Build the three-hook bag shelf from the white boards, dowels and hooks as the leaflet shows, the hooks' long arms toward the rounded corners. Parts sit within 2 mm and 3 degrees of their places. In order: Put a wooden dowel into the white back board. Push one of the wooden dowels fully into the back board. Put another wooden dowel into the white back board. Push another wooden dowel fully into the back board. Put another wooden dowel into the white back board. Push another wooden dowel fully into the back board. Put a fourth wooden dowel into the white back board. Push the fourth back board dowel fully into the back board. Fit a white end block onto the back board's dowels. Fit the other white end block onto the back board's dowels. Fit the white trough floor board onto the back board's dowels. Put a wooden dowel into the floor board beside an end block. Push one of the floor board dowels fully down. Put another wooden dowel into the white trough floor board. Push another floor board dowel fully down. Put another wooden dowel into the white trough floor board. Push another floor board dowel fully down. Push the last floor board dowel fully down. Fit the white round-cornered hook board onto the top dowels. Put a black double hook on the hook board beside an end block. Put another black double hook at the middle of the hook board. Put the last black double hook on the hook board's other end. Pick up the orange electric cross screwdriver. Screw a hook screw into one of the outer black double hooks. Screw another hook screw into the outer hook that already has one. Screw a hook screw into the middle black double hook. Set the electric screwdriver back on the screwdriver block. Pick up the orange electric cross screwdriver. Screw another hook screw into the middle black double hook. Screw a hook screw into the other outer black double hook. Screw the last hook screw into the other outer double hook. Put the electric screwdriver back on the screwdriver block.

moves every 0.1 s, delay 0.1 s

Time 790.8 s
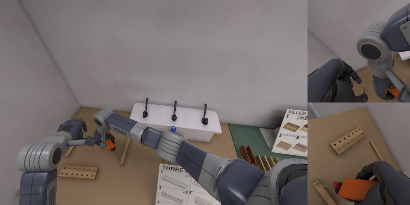C546 R442669332531593519407533488035t503521623i523570625m505572625r487565622l472567609e521608296 L431625317495597526520526406013t515473624i515433626m506457574r490459566l478461560e434636223

Rr500498500
hold
hold
R508490501501501500500r500502500l500501500
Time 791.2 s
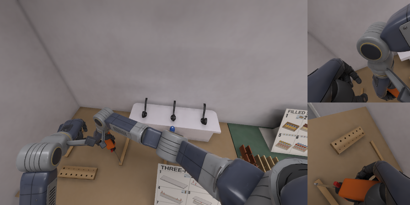C546 R441669332531593519406533488035t503521623i523570625m505572625r487564621l472567609e519608296 L430625317495597526520526406013t515473624i515433626m506457574r490459566l478461560e433636223

R518480503502502501500r500504501
R527470505503503502500r500502500
R532462507503504501500r500497499
R534458508503504501500
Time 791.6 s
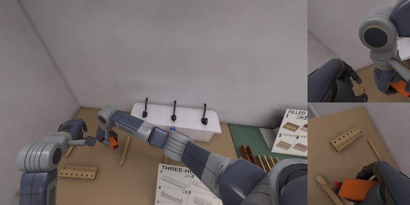C546 R448662333530593521406532491035t503521623i523570625m505573625r487567622l472567609e528611297 L431625317495597526520526406013t515473624i515433626m506457574r490459566l478461560e433636223

R535458508504504501500t511536489r501496499l500499500
R535458509504504501500r501500500
R535457509504504501500i497477492r500501501
R536457509504505501500
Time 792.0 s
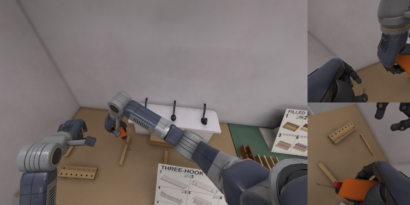C546 R462644338529593525405530499035t503521623i523570625m505572625r488563621l472567609e538613299 L430625317495597526520526406013t515473624i515433626m506457574r490459566l478461560e433636223

R537457509504505501500
R539460509504504501500r500502500l500501500
R541463510504504501500e521493508
R544469512504505501500e524494506
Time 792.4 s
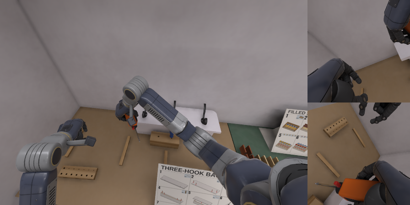C546 R478626342528592529404527507036t503521623i521570625m505572625r487565622l472567609e547613302 L430625317495597526520526406013t515473624i515433626m506457574r490459566l478461560e433636223

R548476513504505501500i499478493r500496499
R551486513503504501500
R553493513503504501500
R553497514504504501500i498477492r500502501l500499500
